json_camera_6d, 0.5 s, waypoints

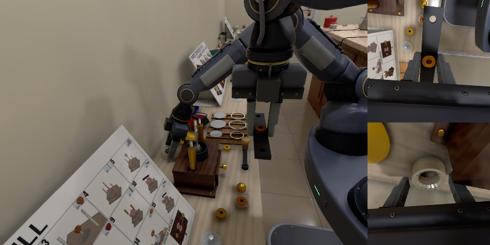R -52 94 757, -31 85 41, 17 48 -86, 66. L 149 12 400, 9 86 50, 97 4 -25, 26. Base. Camera 1285, -9 -86 -50
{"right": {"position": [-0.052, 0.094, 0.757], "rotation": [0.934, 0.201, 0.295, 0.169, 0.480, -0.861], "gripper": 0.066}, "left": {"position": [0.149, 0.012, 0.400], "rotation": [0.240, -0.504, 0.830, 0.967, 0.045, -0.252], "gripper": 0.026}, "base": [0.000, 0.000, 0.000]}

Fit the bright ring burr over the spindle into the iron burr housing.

{"right": {"position": [-0.053, 0.081, 0.750], "rotation": [0.934, 0.201, 0.296, 0.169, 0.481, -0.860], "gripper": 0.046}, "left": {"position": [0.149, 0.011, 0.401], "rotation": [0.236, -0.500, 0.833, 0.967, 0.039, -0.251], "gripper": 0.015}, "base": [0.000, 0.000, 0.000]}
